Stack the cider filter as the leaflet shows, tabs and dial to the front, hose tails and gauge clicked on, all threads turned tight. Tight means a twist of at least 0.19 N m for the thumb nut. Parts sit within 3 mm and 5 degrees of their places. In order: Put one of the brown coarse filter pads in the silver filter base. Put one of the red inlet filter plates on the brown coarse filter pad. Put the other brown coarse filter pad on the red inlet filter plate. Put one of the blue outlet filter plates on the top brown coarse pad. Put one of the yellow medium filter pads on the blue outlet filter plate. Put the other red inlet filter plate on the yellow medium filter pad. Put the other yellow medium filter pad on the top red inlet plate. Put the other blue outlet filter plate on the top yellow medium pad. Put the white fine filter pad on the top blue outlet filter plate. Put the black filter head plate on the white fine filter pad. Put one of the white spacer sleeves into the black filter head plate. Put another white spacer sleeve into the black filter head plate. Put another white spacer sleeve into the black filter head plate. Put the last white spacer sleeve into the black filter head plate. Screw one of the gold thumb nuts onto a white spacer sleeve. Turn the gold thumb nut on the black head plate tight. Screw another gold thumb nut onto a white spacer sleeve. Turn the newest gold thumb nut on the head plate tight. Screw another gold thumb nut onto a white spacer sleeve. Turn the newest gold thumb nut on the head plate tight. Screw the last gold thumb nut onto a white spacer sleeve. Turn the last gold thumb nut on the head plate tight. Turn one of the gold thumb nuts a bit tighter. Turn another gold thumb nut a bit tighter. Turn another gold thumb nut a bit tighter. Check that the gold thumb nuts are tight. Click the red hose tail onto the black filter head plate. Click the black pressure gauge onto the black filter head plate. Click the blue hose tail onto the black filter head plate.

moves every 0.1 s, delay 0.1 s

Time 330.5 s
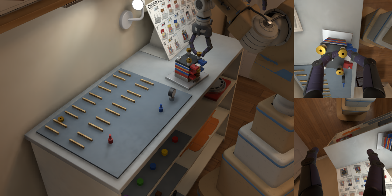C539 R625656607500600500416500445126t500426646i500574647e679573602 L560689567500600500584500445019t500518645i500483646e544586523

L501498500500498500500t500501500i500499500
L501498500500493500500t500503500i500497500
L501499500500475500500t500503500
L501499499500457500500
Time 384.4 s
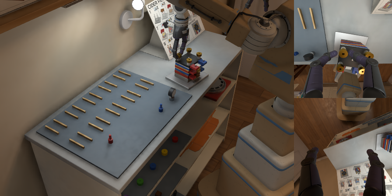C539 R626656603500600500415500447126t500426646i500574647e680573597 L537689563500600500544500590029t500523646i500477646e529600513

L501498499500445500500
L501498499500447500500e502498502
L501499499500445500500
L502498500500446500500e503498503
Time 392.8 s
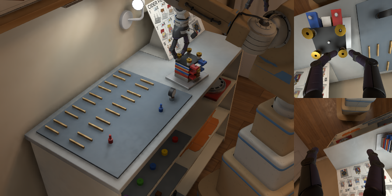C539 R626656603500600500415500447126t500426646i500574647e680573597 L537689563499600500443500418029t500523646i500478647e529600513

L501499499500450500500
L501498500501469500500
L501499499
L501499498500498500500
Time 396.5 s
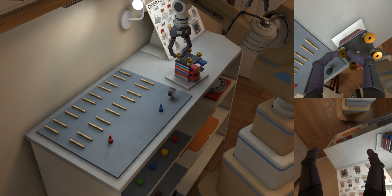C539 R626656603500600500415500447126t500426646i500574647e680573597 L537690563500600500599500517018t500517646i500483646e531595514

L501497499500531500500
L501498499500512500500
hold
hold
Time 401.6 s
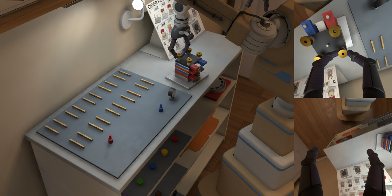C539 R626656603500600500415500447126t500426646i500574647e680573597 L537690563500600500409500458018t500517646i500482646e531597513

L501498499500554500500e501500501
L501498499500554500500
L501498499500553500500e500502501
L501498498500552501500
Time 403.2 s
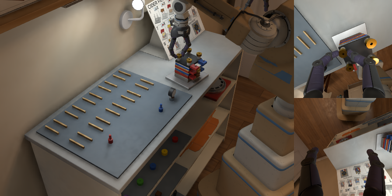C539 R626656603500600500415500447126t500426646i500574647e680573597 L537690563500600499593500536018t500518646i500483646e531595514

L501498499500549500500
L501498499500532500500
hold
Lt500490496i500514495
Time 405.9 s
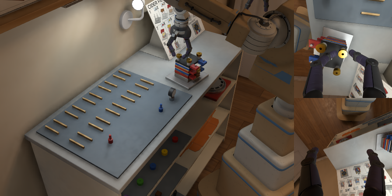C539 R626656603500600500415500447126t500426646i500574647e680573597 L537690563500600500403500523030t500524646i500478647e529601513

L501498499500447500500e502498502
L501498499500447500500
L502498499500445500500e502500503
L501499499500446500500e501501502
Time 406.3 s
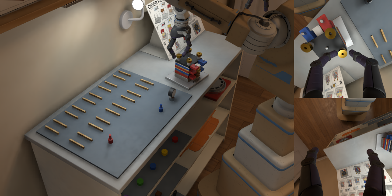C539 R626656603500600500415500447126t500426646i500574647e680573597 L536689563500600500411500455030t500524646i500478647e529601513

L501498500501446500500e502500503
L501499499501447500500e501502502
L502499499500450500500e501502502
L501499499500469500500
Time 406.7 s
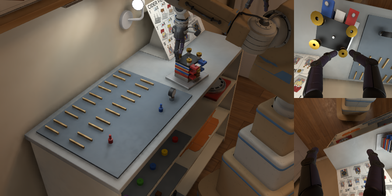C539 R626656603500600500415500447126t500426646i500574647e680573597 L536690563500600500481500402030t500524646i500478647e529601513

L501498499500489500500
hold
Lt500494500i500505500
hold
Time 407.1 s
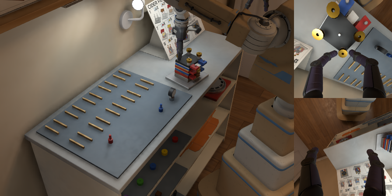C539 R626656603500600500415500447126t500426646i500574647e680573597 L537690563500600500500500400030t500524646i500478647e529601513

Lt500494500i500505500
Li500500499
Lt500495498i500507498
Lt500491496i500514495
L501499500500501500500t500487495i500519493
L501498499500506500500t500488495
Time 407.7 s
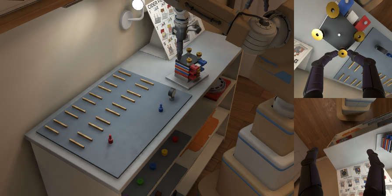C539 R626656603500600500415500447126t500426646i500574647e680573597 L536690563500600500500500400020t500518646i500481646e529601513

L502498499500514500500t500488495i500518493
L502498499500529500500e504495503
L501498499500544500500
L501498499500551500500
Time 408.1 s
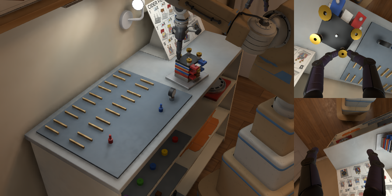C539 R626656603500600500415500447126t500426646i500574647e680573597 L537690563500600500475500403018t500517646i500482646e529600513

L501498499500554500500e506490503
L501498499500554500500
L502498499500554500500e503497502
L502498499501554501500
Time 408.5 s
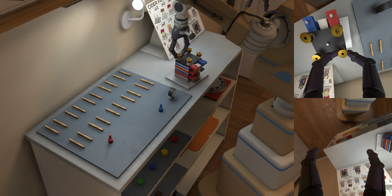C539 R626656603500600500415500447126t500426646i500574647e680573597 L536690563500600500414500448018t500517646i500482646e531596514

L501498499501553500500e500501501
L501498499500553500500e500503502
L501498499500554501500e501503503
L501498499500553501500e501502502
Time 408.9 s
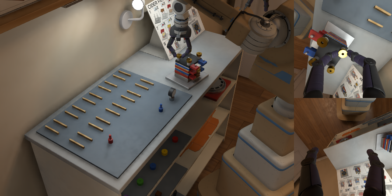C539 R626656603500600500415500447126t500426646i500574647e680573597 L537690563500600500403500526018t500517646i500482646e531596513

L501498499500553500500
L501498499500553500500e501501502
L501498499500553501500
L501498499500553501500e501502502
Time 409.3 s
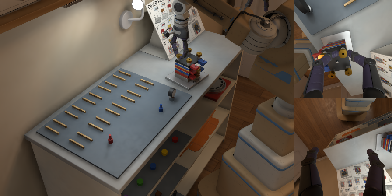C539 R626656603500600500415500447126t500426646i500574647e680573597 L537690563500600500451500587018t500517646i500483646e531596513

L501498499500554500500
L501498499500554500500e500502501
L501498499500554500500
L501498498500553500500e501501502
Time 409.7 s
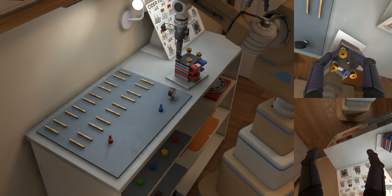C539 R626656603500600500415500447126t500426646i500574647e680573597 L537690563500600500529500596018t500517646i500483646e531596514

L501498499500553500500
L501498499500553500500e501502502
L501497499500553500500
L501498499500553500500
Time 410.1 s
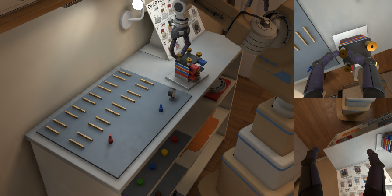C539 R626656603500600500415500447126t500426646i500574647e680573597 L537690563500600499589500546018t500518646i500483646e531595514

L501498499501550500500
L501497499501531500500
L501498499500511500500
L501498499
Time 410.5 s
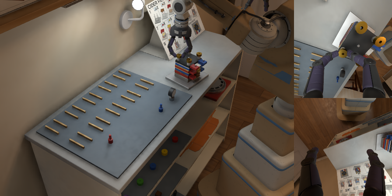C539 R626656603500600500415500447126t500426646i500574647e680573597 L537690563500600500598500480018t500517646i500483646e533593514

hold
Lt500491497i500512496
Lt500497499i500504499
Lt500501500i500499500
L501498499500498500500t500503500i500497500
L501499499500493500500t500504500i500496500
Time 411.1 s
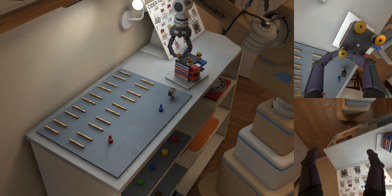C539 R626656603500600500415500447126t500426646i500574647e680573597 L537690563500600500598500480020t500519646i500482646e533593514

L501499499500476500500
L501499499500458500500
L501499499500451500500t500501500
L501499499500449500500t500501500i500499500
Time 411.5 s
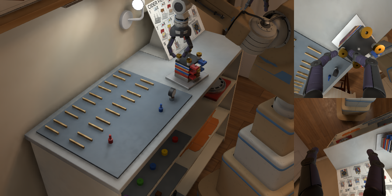C539 R626656603500600500415500447126t500426646i500574647e680573597 L537690563501600500597500524027t500522646i500478646e531596513

L501499499500448500500
L501499499500449501500i500499500
L502499499500449501500
L502498499500448500500
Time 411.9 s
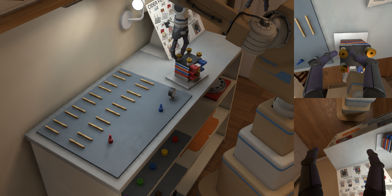C539 R626656603500600500415500447126t500426646i500574647e680573597 L536690563500600500552500585029t500523646i500477647e529600513

L501498499500449500500e501503503
L501499499500449500500
L502499499500448500500e502498502
L501499499500449500500
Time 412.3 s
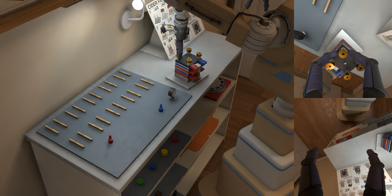C539 R626656603500600500415500447126t500426646i500574647e680573597 L537690563500600500487500599029t500523646i500477647e528601513

L501498500500449500500e502499502
L501498499500448500500
L502498499500448500500e502501503
L501499499500449500500e501501502
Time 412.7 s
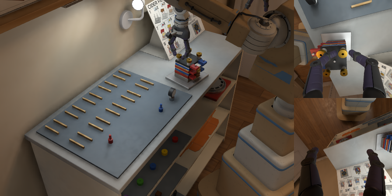C539 R626656603500600500415500447126t500426646i500574647e680573597 L537690563500600500421500562029t500523646i500477647e529601513

L501498499500450500500e501501502
L501498499500449500500e502501503
L502499499500449500500e502499502
L502499499500448500500e502499502
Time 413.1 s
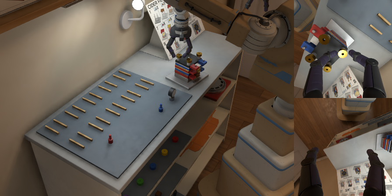C539 R626656603500600500415500447126t500426646i500574647e680573597 L536690563500600500401500490029t500523646i500477647e529601513

L501498499500448500500
L501498499500448500500e501501502
L501499499500449500500
L501499500500450500500e502499502
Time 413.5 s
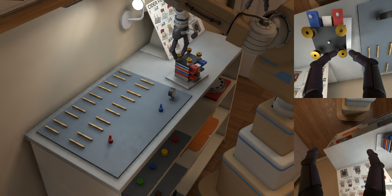C539 R626656603500600500415500447126t500426646i500574647e680573597 L537690563500600500437500422029t500523646i500477647e529601513

L501499499500449500500
L501498499500451500500e501499501
L501498499501470500500
hold
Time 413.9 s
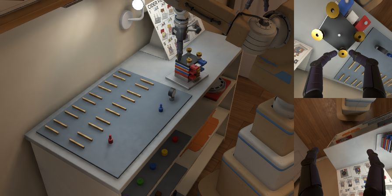C539 R626656603500600500415500447126t500426646i500574647e680573597 L536690563500600499508499400029t500523646i500477647e529601513

L501499499500499500500
Lt500495500i500505500
hold
Lt500495500i500505500
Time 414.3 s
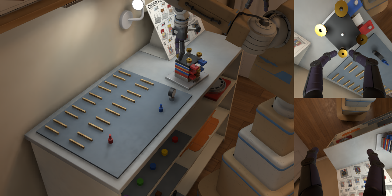C539 R626656603500600500415500447126t500426646i500574647e680573597 L536690563500600500516500401028t500522646i500478647e529601513

Lt500499500i500502500
Lt500492497i500512496
Lt500484493i500523490
Lt500478490i500531484
hold
Li500530485
Lt500482492i500527487
Lt500480491i500530485
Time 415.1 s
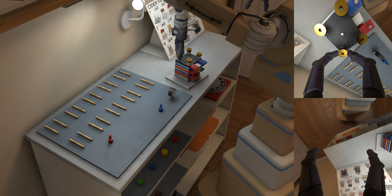C539 R626656603500600500415500447126t500426646i500574647e680573597 L536690563500600500516500401018t500517645i500482646e529601513

L503498499500503500500
L503498499500521500500
L502498499500540500500
L502498499500549501500
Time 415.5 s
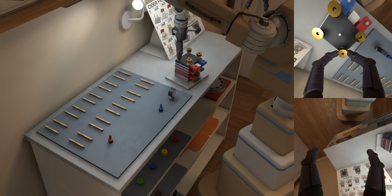C539 R626656603500600500415500447126t500426646i500574647e680573597 L536690563500600500494500400017t500517645i500483646e529600513

L502498499500551501500t500483493i500526488e506492504
L502498499500552500500
L501498499500551500500i500525489
L501498499500551500500
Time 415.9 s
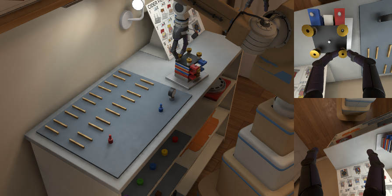C539 R626656603500600500415500447126t500426646i500574647e680573597 L537690563500600500427500432017t500517645i500483646e530597513

L501498499500547500500t500482492i500527487e502500503
L501498499500530500500t500480491i500529486
hold
L501498499500502501500
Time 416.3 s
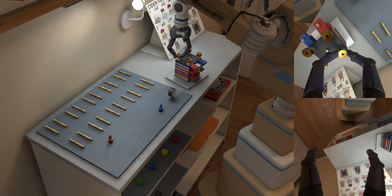C539 R626656603500600500415500447126t500426646i500574647e680573597 L537690563500600500402500480017t500517645i500483646e531596513

hold
L501498499500504500500
L501498499500523500500e501502502
L501498499500540500500
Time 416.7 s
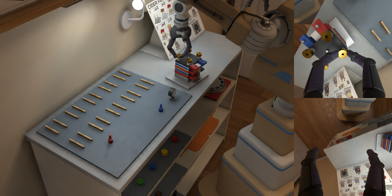C539 R626656603500600500415500447126t500426646i500574647e680573597 L537690563500600500401500486017t500516645i500483646e531596513

L501498499500531500500e501502502
L501498499500512500500
hold
hold
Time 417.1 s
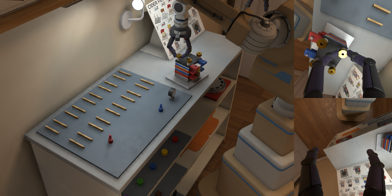C539 R626656603500600500415500447126t500426646i500574647e680573597 L536690563500600500402500521017t500517645i500483646e531596513

L502498499500523501500e501501502
L502498499500542501500
L501498499500531500500
L501498499500512500500
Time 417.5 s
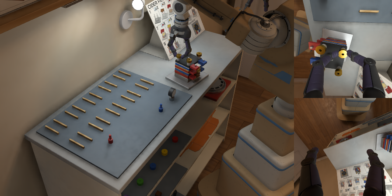C539 R626656603500600500415500447126t500426646i500574647e680573597 L536690563500600500416500554017t500517645i500483646e531596514

hold
hold
L502498499500524500500e500504502
L502498499500543500500
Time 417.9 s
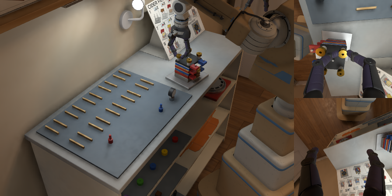C539 R626656603500600500415500447126t500426646i500574647e680573597 L536690563500600500421500561017t500517645i500483646e531595514

L502498499500532500500
hold
L502498499500503500500
hold
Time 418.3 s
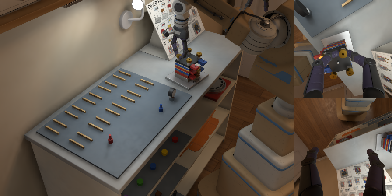C539 R626656603500600500415500447126t500426646i500574647e680573597 L536690563500600500448500586017t500517646i500483646e531595514

hold
L502498499500523500500e500504502
L502498499500542500500
L502498499500532500500
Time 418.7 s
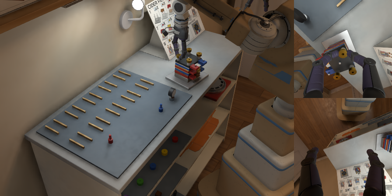C539 R626656603500600500415500447126t500426646i500574647e680573597 L537690563500600500468500595017t500517646i500483646e531596514

L501498499500513500500
hold
hold
L501498499500523500500e498506501
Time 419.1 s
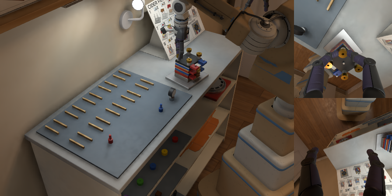C539 R626656603500600500415500447126t500426646i500574647e680573597 L537690563500600500487500599017t500517646i500483646e531595514

L501498499500542500500
L501498498500532500500
hold
hold
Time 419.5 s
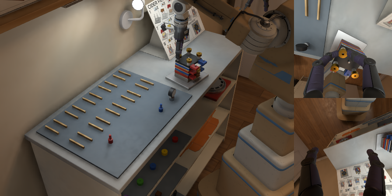C539 R626656603500600500415500447126t500426646i500574647e680573597 L536690563501600500527500596018t500517646i500483646e531596514

hold
L502498499500523500500e500504502
L502498499500543500500
L501498498500532500500
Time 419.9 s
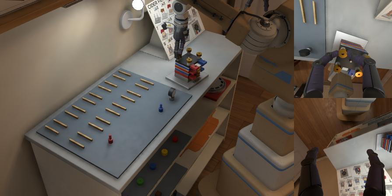C539 R626656603500600500415500447126t500426646i500574647e680573597 L537690563501600500547500588018t500517646i500483646e531596514

hold
L503498497500503500500
L503498497
L503498497500500500500
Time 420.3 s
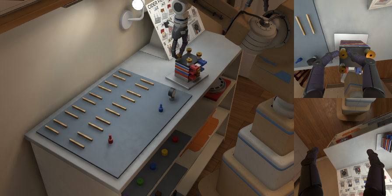C539 R626656603500600500415500447126t500426646i500574647e680573597 L536690564500600500564500577017t500517646i500484646e531595514

Lt500484493i500522490
Lt500494498i500508497
Lt500501500i500499500
L504498497500498500500t500503500i500497500
L503499498500493500500t500504500i500496500
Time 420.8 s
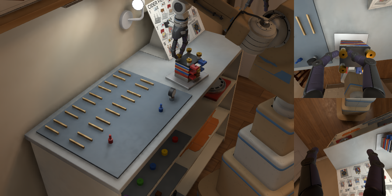C539 R626656603500600500415500447126t500426646i500574647e680573597 L536690563500600500564500577021t500520646i500482646e531595514

L502499499500479500500
L501499499500465500500i500498500
L501499499500458500500
L501499499500457500500i500499500
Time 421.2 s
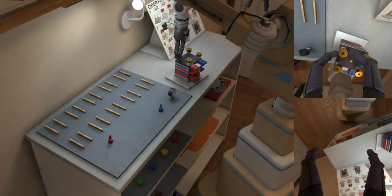C539 R626656603500600500415500447126t500426646i500574647e680573597 L537690563500600500531500595027t500523646i500479646e530597513

L501499499500458500500t500501500i500499500
L501498499500458500500i500499500
L501498499500457500500
L501499499500460500500e501504503
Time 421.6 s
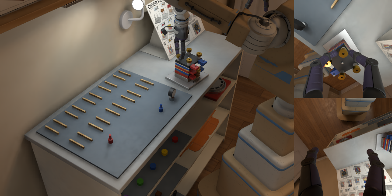C539 R626656603500600500415500447126t500426646i500574647e680573597 L537690563500600500468500595029t500523646i500478646e529600513

L501499499500476500500
L501498499500492500500
hold
Lt500495500i500504500
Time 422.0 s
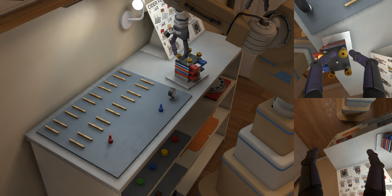C539 R626656603500600500415500447126t500426646i500574647e680573597 L537690563500600500441500581029t500524646i500478646e528601513

hold
Lt500495500i500504500
Li500504500
Lt500500499i500504500
L502499499t500495499i500504499
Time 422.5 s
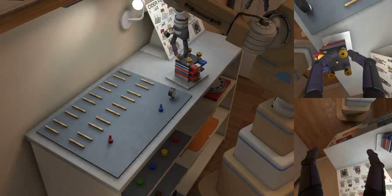C539 R626656603500600500415500447126t500426646i500574647e680573597 L537690563500600500441500581021t500519646i500482647e528601513

Lt500487495i500516494
Lt500479491i500526487
Lt500477490i500529485
Lt500478490i500529485
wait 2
L502498499500523500500
L502498499500542500500
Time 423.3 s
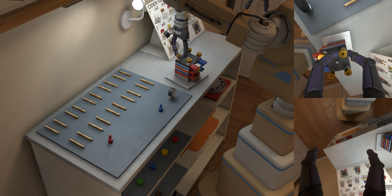C539 R626656603500600500415500447126t500426646i500574647e680573597 L537690563500600500442500581017t500517646i500484646e528601513

L502498499500532500500
hold
hold
hold
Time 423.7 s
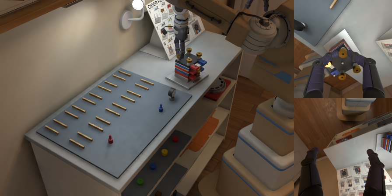C539 R626656603500600500415500447126t500426646i500574647e680573597 L537690563500600500478500598017t500517646i500483646e529600513

L501498499500524500500e504495503
L501498499500543500500
L502498499500533501500
L505498498500513500500
